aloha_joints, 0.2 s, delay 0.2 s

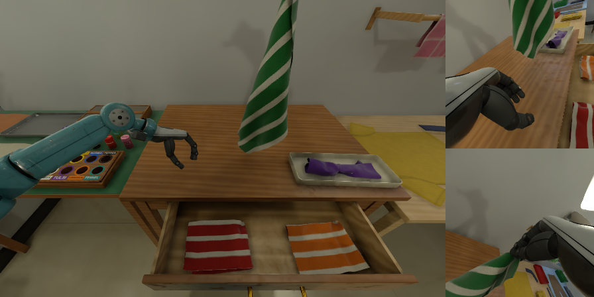R joints 143 1 -88 44 61 -102 57, 613 -124 1362, 29 -24 -92, 81 -45 38, 0, tips 13 49 124, 21 48 125, 2 50 127. L joints 76 43 -63 93 93 -61 8, 540 114 928, -28 -32 -90, -76 65 0, 35, tips 15 -22 124, 21 -72 125, 4 -72 126. Torso joints 246. Base. Head 0 42. Camera 177 0 1307, 74 0 -67, 0 -100 0
[1.330, 0.750, -1.108, 1.615, 1.631, -1.063, 0.140, 0.37, 0.015, -0.022, 0.124, 0.021, -0.072, 0.125, 0.004, -0.072, 0.126, 2.497, 0.010, -1.538, 0.774, 1.056, -1.782, 0.996, 0.00, 0.013, 0.049, 0.124, 0.021, 0.048, 0.125, 0.002, 0.050, 0.127, 0.246, 0.000, 0.000, 0.000, 0.001, 0.734]

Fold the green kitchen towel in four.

[1.330, 0.750, -1.108, 1.616, 1.631, -1.063, 0.141, 0.37, 0.016, -0.022, 0.124, 0.021, -0.072, 0.125, 0.004, -0.072, 0.126, 2.498, 0.010, -1.538, 0.774, 1.056, -1.782, 0.996, 0.00, 0.019, 0.077, 0.110, 0.019, 0.029, 0.115, 0.005, 0.037, 0.119, 0.246, 0.000, 0.000, 0.000, 0.001, 0.735]
